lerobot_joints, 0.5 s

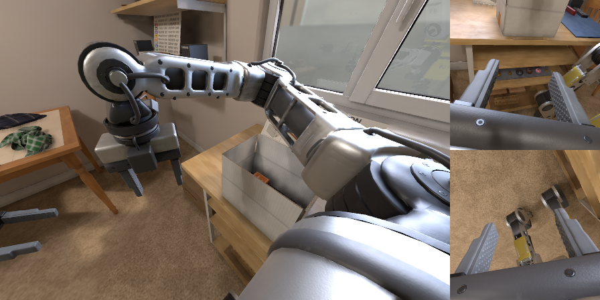R joints 97 34 -78 118 -77 101 107, 345 -91 265, 0 0 -100, -36 -93 0, 68. L joints 47 33 -35 70 123 -98 -81, 456 126 200, -34 -90 -26, -93 36 0, 60. Torso joints 385. Base. Head -42 38. Camera 104 -58 511, 59 -53 -62, -67 -74 0
{"right_j1.pos": 97.2, "right_j2.pos": 33.7, "right_j3.pos": -78.5, "right_j4.pos": 117.7, "right_j5.pos": -77.2, "right_j6.pos": 100.8, "right_j7.pos": 106.9, "right_grip.pos": 62, "left_j1.pos": 47.2, "left_j2.pos": 33.2, "left_j3.pos": -34.6, "left_j4.pos": 70.3, "left_j5.pos": 123.1, "left_j6.pos": -97.8, "left_j7.pos": -81.5, "left_grip.pos": 55, "t1.pos": 384.9, "forward.pos": 0.0, "left.pos": 0.0, "turn_left.pos": 0.0, "pan.pos": -41.9, "tilt.pos": 38.0}

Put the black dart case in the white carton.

{"right_j1.pos": 99.1, "right_j2.pos": 39.2, "right_j3.pos": -68.7, "right_j4.pos": 119.5, "right_j5.pos": -61.4, "right_j6.pos": 100.4, "right_j7.pos": 106.5, "right_grip.pos": 62, "left_j1.pos": 47.2, "left_j2.pos": 33.2, "left_j3.pos": -34.6, "left_j4.pos": 70.3, "left_j5.pos": 123.1, "left_j6.pos": -97.8, "left_j7.pos": -81.5, "left_grip.pos": 55, "t1.pos": 384.9, "forward.pos": -0.3, "left.pos": 0.0, "turn_left.pos": 0.0, "pan.pos": -41.9, "tilt.pos": 38.0}
